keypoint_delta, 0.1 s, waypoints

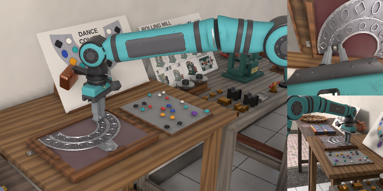R -144 592 1094, 0 100 0, -45 0 -89, 21. Camera 1450, 0 43 90, 100 -1 0

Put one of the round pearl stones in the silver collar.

R501500500496499496500499504
